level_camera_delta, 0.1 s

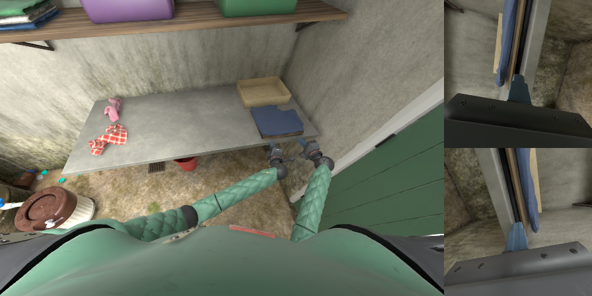R 483 729 566, -23 21 95, -5 -98 20, 0. L 301 729 532, 7 21 97, -2 98 -21, 0. Base. Head 0 55. Camera 1571, 0 82 57, 100 0 0

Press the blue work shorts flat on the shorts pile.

R503485481500500500500 L502485479500500500500 B500500500 E501500
